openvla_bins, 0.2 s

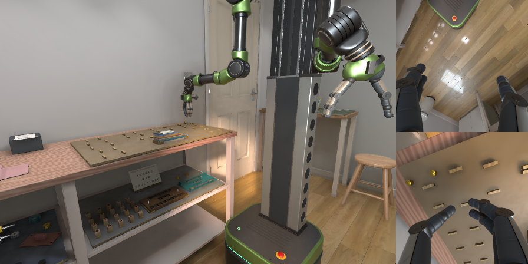R -78 -130 1439, 0 98 21, 48 18 -86, 24, tips 0 -21 146, 12 20 147, -12 20 146. L 443 -55 559, 3 98 22, 97 3 -25, 126, tips 0 75 145, 12 -74 147, -12 -74 147. Base. Camera 295, -3 -97 -22

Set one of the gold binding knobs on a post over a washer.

136 124 157 128 147 130 49 128 128 128 128 128 128 128 128 128 128 128 128 128 128 128 255 128 128 128 128 128 128 128 128 128 128 128 128
